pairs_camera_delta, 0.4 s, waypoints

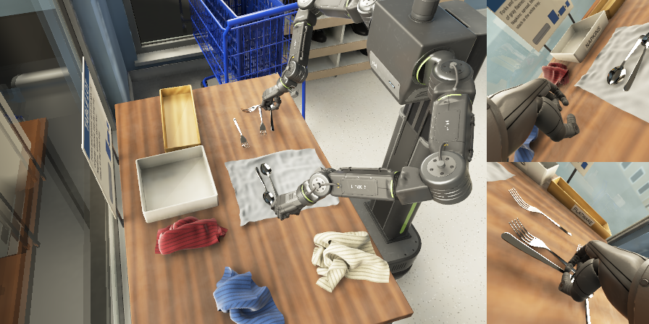R 111 -214 1647, 4 68 73, -100 0 5, 0, tips 14 30 90, 16 43 91, 6 37 55, -8 34 49, -18 34 44. L 129 159 1211, 3 68 74, 100 5 -8, 10, tips 14 -24 91, 15 -55 92, 5 -37 62, -8 -34 55, -17 -33 49. Base. Camera 1906, -3 -67 -74

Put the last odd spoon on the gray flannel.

R: position x=-1 y=-11 z=-12 thumb thumb_x=+1 thumb_y=+3 thumb_z=-2 index index_x=+0 index_y=-3 index_z=-2 middle middle_x=+0 middle_y=+0 middle_z=+0 ring ring_x=+0 ring_y=+0 ring_z=+0 little little_x=+0 little_y=+0 little_z=+0 | L: position x=+0 y=+0 z=+0 rotation rx=+0.1 ry=+0.0 rz=+0.0 grip=-1 thumb thumb_x=+0 thumb_y=+0 thumb_z=+0 index index_x=+0 index_y=+0 index_z=+0 middle middle_x=+0 middle_y=+0 middle_z=+0 little little_x=+0 little_y=+0 little_z=+0 | base forward=+0 left=+0 turn_left=+0.0
